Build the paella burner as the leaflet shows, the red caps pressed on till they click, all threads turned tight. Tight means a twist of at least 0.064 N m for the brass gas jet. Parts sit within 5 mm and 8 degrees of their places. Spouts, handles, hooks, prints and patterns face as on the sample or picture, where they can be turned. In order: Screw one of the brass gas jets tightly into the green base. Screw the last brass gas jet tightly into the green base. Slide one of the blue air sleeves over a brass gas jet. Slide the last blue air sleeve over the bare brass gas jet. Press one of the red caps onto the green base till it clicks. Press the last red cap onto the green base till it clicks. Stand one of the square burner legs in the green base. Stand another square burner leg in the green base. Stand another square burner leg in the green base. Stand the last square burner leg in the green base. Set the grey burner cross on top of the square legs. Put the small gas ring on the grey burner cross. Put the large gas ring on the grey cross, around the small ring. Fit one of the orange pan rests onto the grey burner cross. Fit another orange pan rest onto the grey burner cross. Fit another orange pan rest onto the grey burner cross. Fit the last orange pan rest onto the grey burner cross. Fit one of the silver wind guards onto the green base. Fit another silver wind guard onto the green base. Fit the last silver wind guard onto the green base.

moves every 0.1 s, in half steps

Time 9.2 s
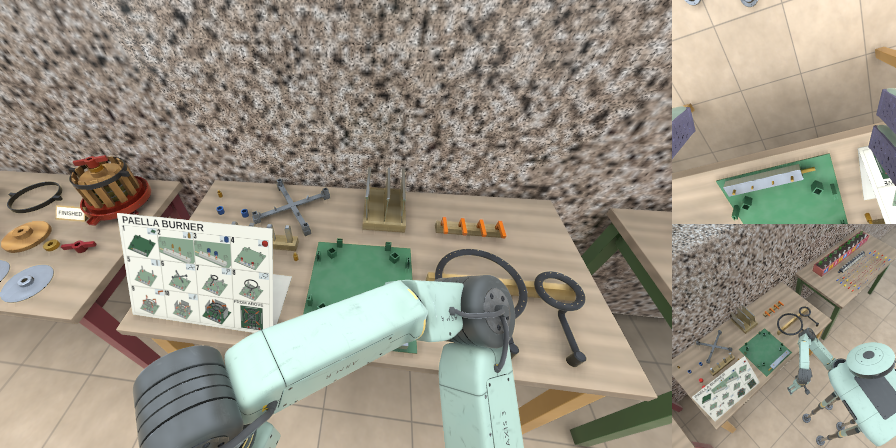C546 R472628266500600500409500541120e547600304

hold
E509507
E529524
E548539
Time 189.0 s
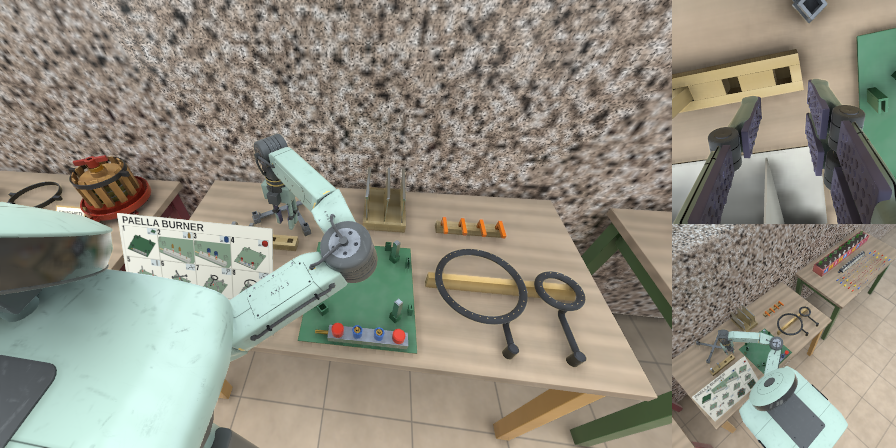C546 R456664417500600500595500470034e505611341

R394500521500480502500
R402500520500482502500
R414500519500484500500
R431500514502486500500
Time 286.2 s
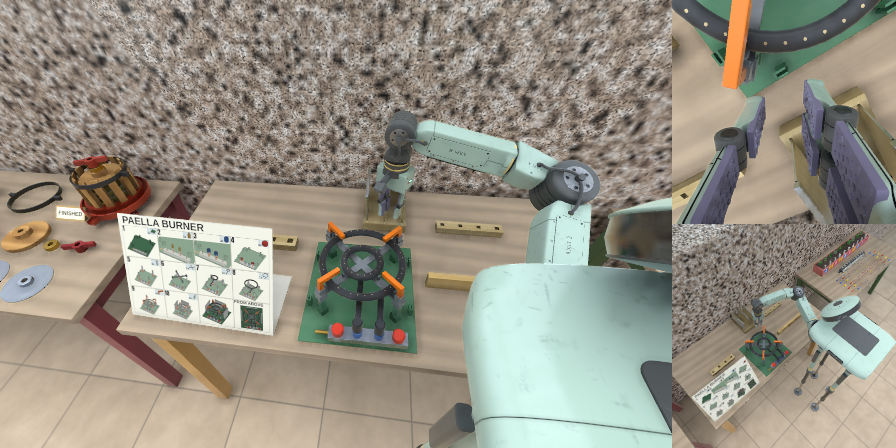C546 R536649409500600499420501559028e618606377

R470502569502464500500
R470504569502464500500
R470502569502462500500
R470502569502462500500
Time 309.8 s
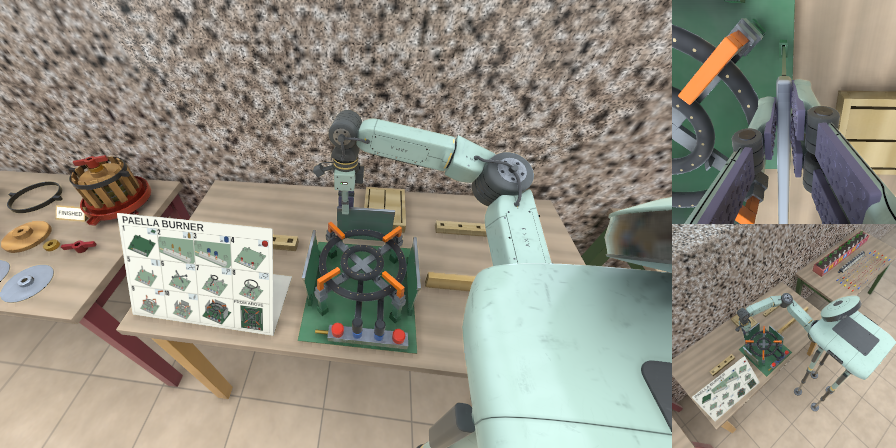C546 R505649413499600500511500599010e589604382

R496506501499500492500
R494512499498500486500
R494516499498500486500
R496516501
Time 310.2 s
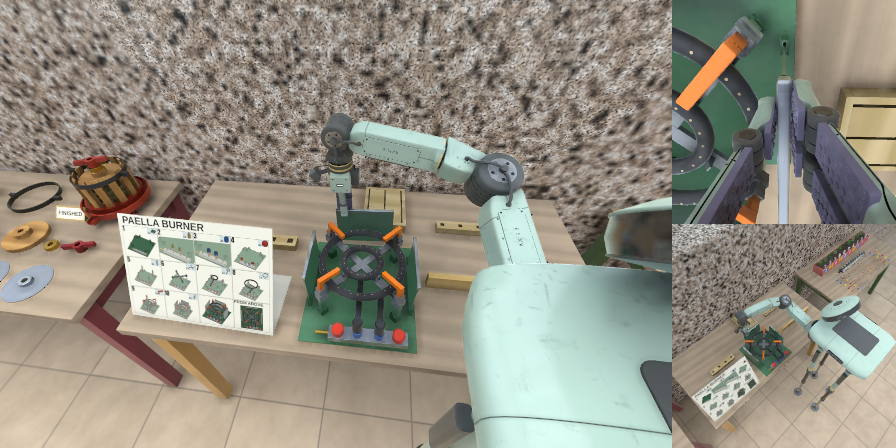C546 R504652413506600499511500599010e584604382

R494512501
R490508501
R494508501500500502500
R504514499501500504500
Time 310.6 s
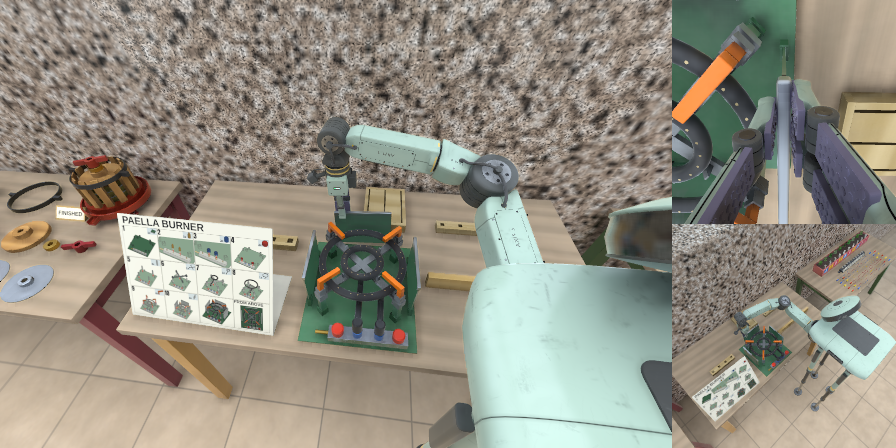C546 R502654413507600499511500599010e582605383

R510520499501500506500
R510526499501500508500
R508524499
R506518499498500502500
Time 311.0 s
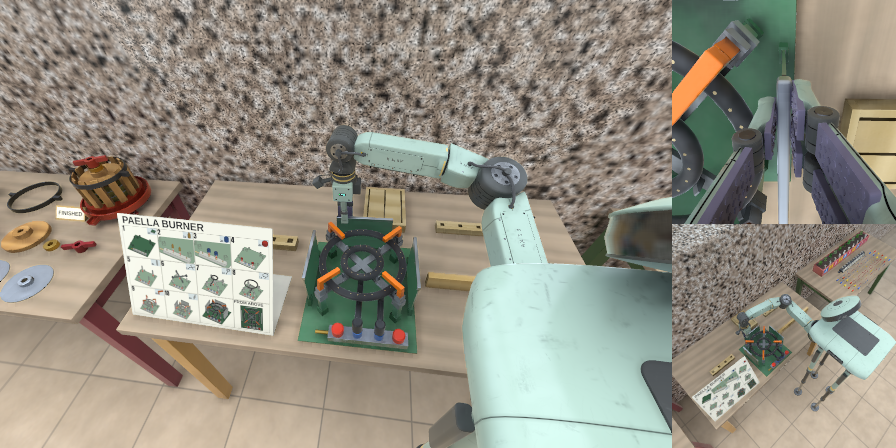C546 R504659413501600500511500599010e588608384

hold
R502504498
R500504498
hold
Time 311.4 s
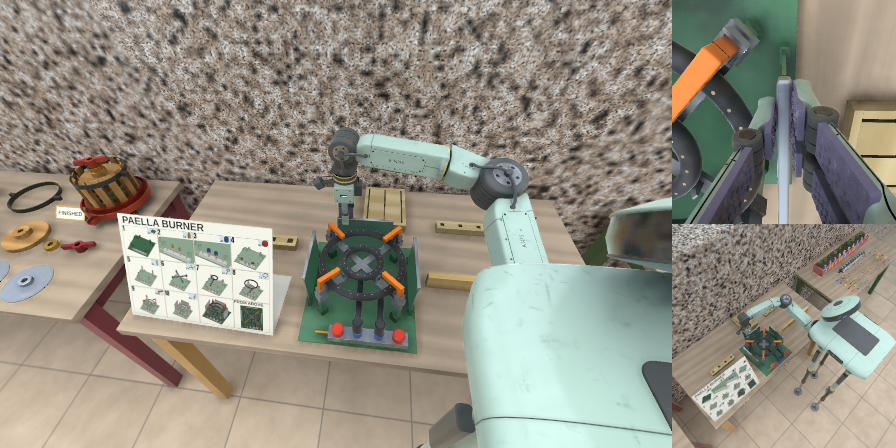C546 R505660412501600500511500599010e589608384

R500504500500500500510
R500504500500500500509
hold
hold
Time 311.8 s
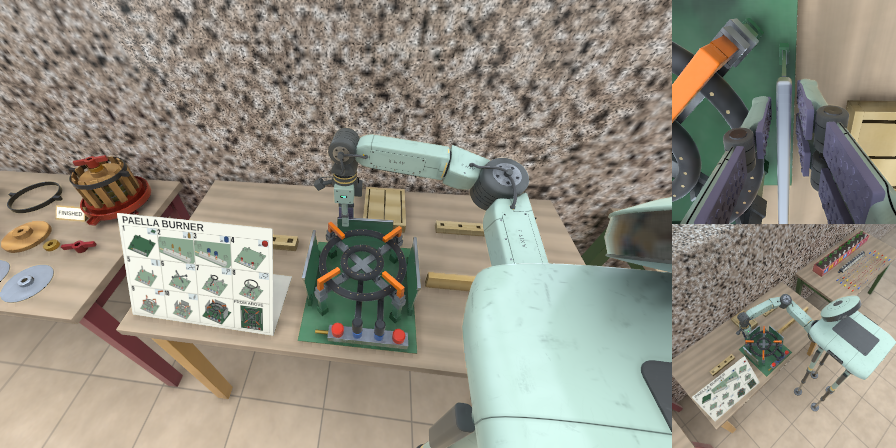C546 R505661413501600500511500599019e589609384

R500498500
R500488500
R500472500500500500540
R503450495500500500540
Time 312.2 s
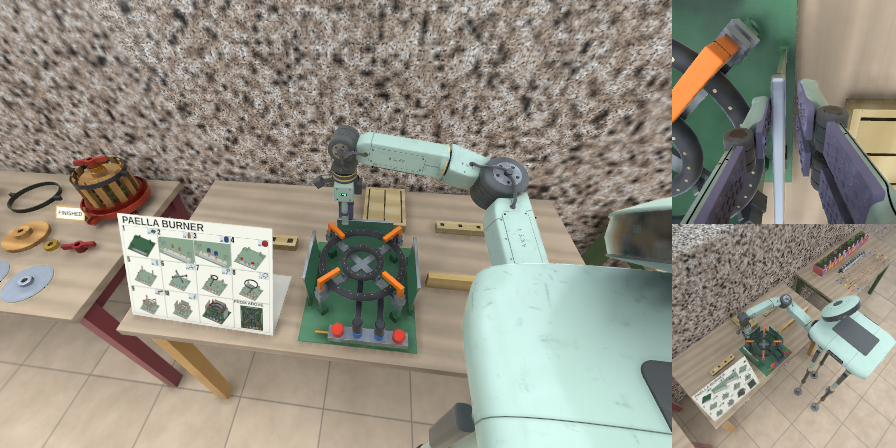C546 R505658413501600499511501599019e589608383

R510432486500500500540
R524428468500500500540
R533438451500500500540
R539450448
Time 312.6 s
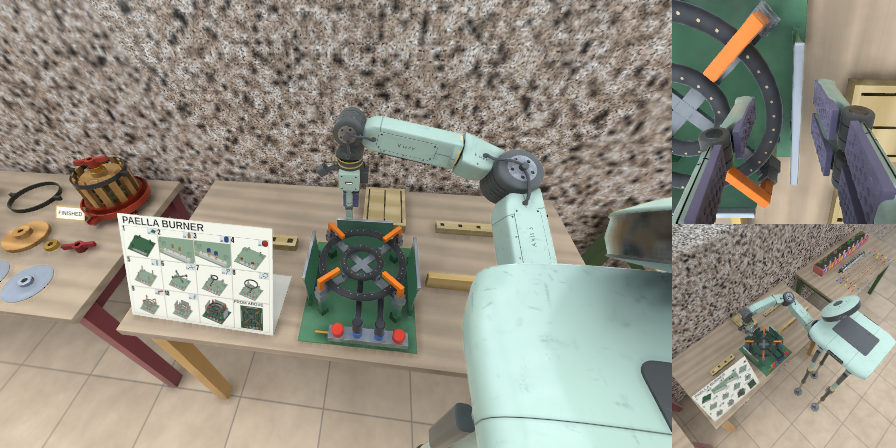C546 R509644406500600500511500599047e593600380

R536458452
R525470464e525488490
R515482478e510502499
Re503508504
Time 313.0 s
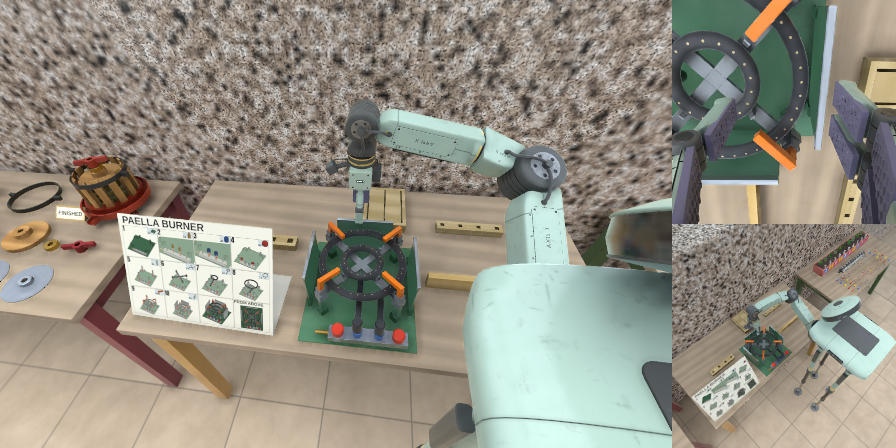C546 R515637399501600500511500599070e599597378

R502498498
hold
hold
hold
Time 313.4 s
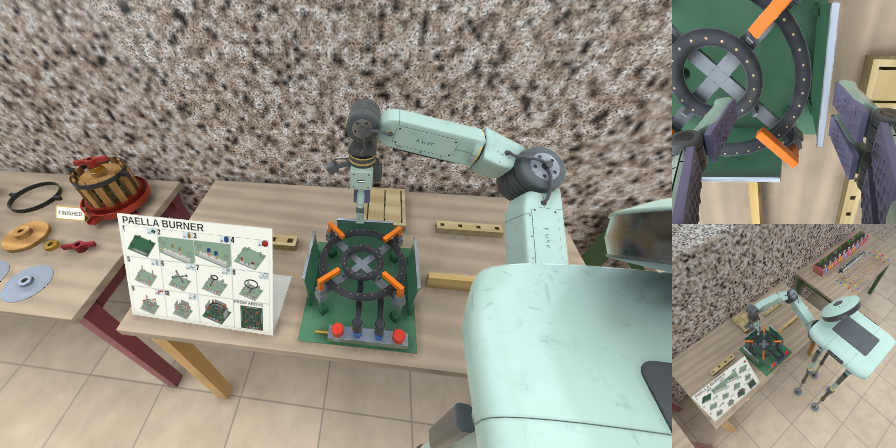C546 R515637398501600500511500599070e600598378

hold
hold
hold
hold
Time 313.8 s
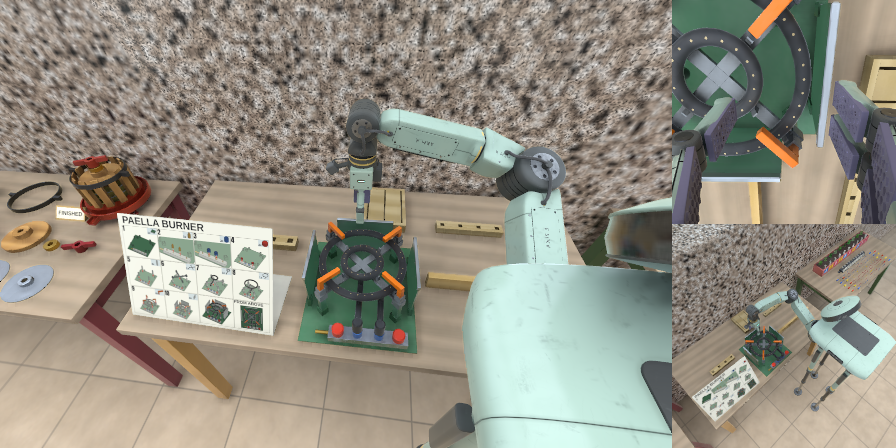C546 R515637398501600499511501599070e600598378

done
